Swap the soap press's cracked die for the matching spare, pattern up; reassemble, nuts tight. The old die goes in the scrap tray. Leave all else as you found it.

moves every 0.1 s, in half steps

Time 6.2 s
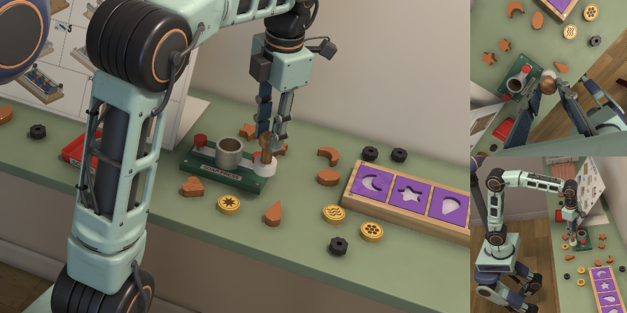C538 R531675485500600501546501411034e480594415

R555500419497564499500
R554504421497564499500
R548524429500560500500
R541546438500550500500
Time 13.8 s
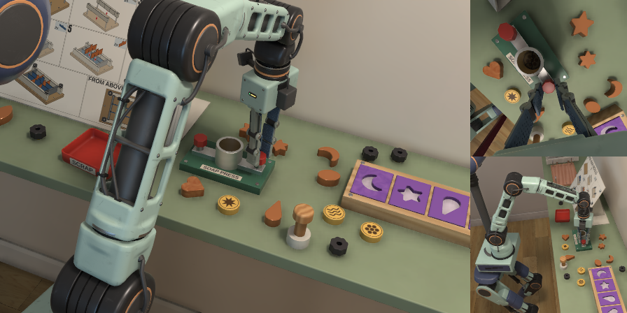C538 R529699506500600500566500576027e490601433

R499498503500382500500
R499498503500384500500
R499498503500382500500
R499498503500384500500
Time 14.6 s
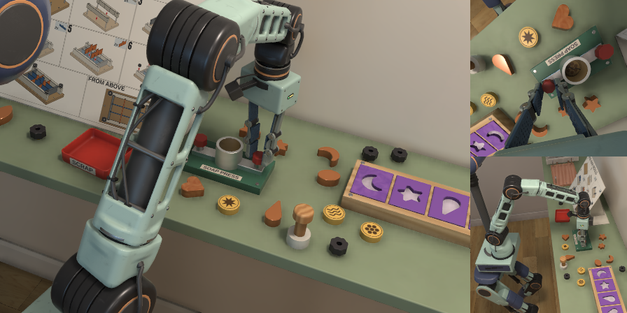C538 R529699506500600500421500561027e495601430

R499498503500468500500e513502494
R499500503500468500500e539508483
R499498503500470500500e563514473
R499498503500470500500e575522471
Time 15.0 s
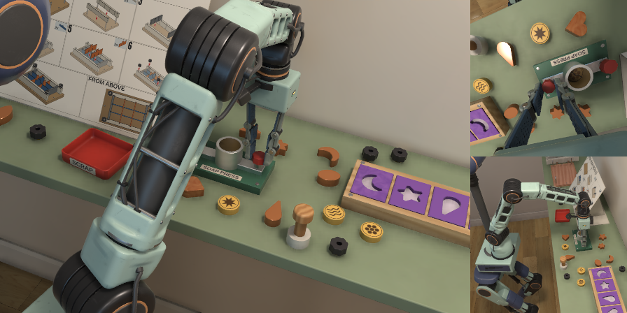C538 R529700506500600500410500543027e503603426

R499496503503478501500e556518477
hold
hold
R500500500500500500500
hold
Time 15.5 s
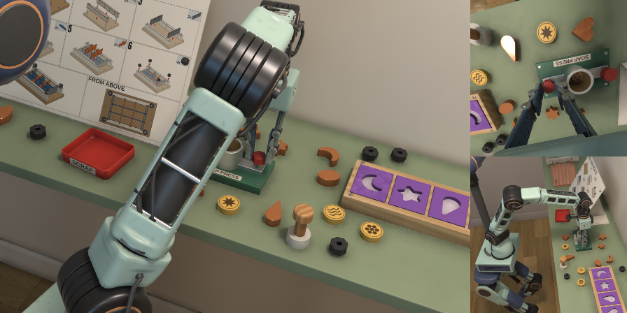C538 R529700505500600499405501531027e510605424

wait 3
R500498500500500500511
R501498502
R501496502
R501498502501502502500
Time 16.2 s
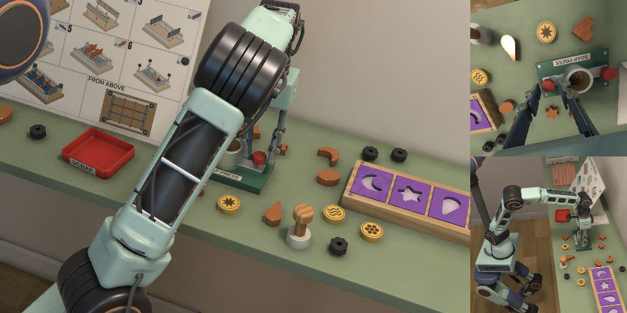C538 R529699506500600499405501531038e510605424

R500500500501528502500
R500502500500574500500
R500500500500606500500
R500500500500616500500
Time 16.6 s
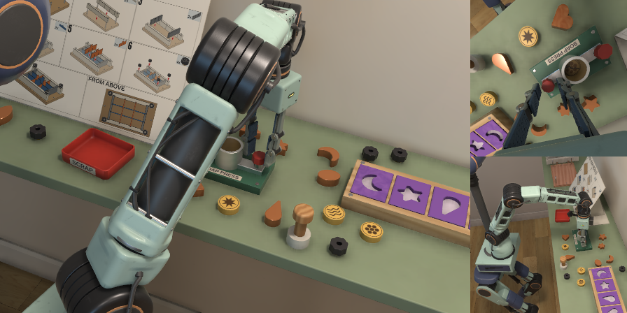C538 R529699506500600500430500571038e507604425

R500500500500618500500
R500500500500620500500
R500500500500620500500
R500500500500618500500
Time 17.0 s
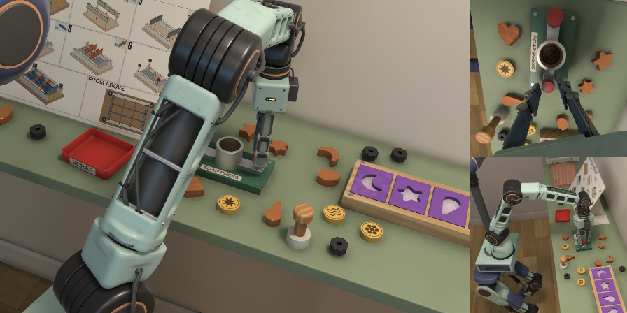C538 R529699506500600500512500599038e502603427

R500500500500620500500
R499500498500618500500
R500500500499618503500
R500500500499618503500
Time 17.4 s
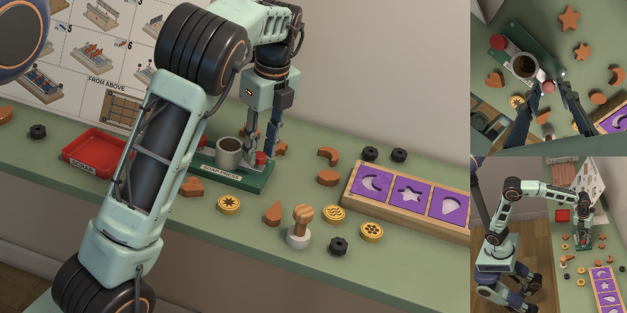C538 R529699506500600500586500552038e497602429

R500502500500618500500
R500500500499616498500
R500500500500618500500
R500500500500618500500
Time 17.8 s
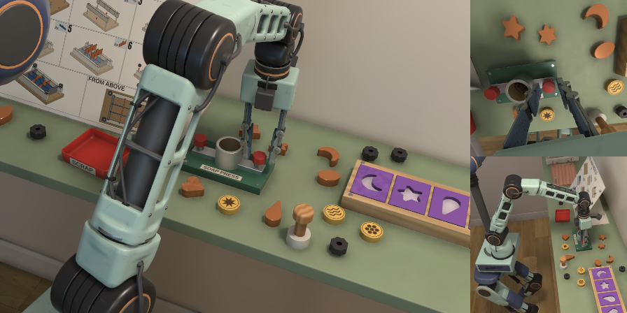C538 R529699506500600500594500466038e494601430

R500500500500618500500
R500500500500618500500
R500500500500618500500
R500500500500618500500
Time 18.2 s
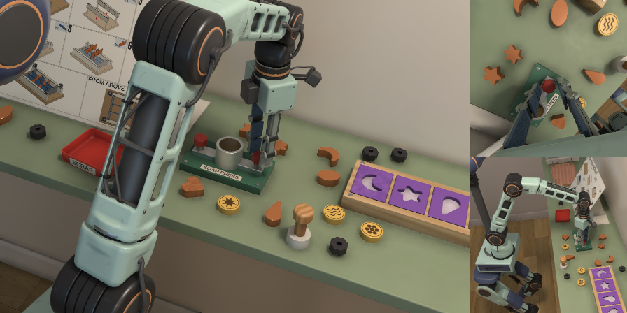C538 R529699506500600500532500405038e490601432

R500500500500618500500e493500504
R500500500500618500500
R500500500500620500500
R498500501500618500500
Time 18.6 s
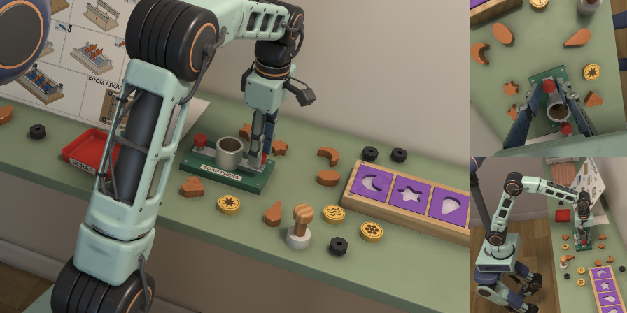C538 R529699506500600500446500416038e488601434

R500500500500618500500
R500500500500620500500
R500500500500618500500
R500500500500618500500
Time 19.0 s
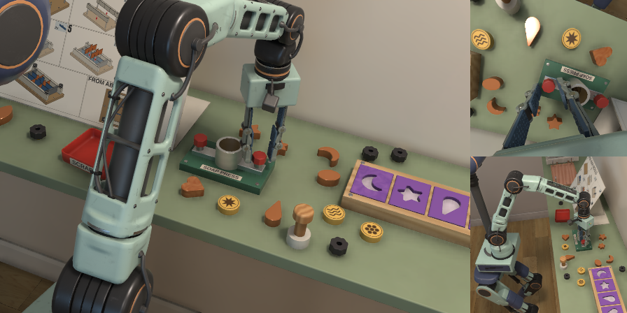C538 R529699506500600500402500479038e485601435

R500500500500592500462
R500500500500544500500
hold
hold
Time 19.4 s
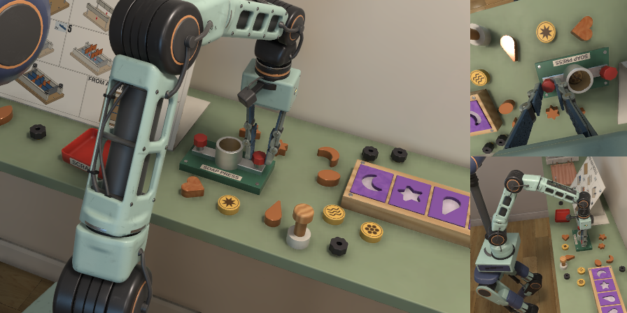C538 R529699506499600500405499532027e483602436

hold
hold
R498500501499474498500
R498500501500426500500
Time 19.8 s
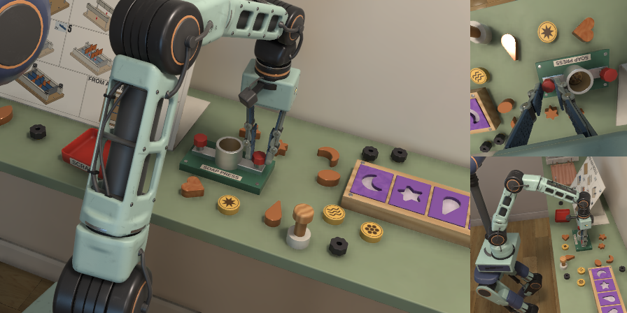C538 R529699506500600500403500524027e484602436

R500500500500392500500
R500500500500380500500
R500500500500382500500
R500500500502382499500
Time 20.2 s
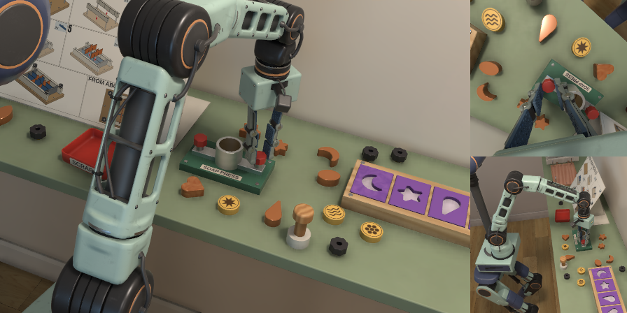C538 R529699506500600500418499443027e487601435

R500500500502382499500
R500500500502382499500
R501500502502382499500
R501500502502380499500
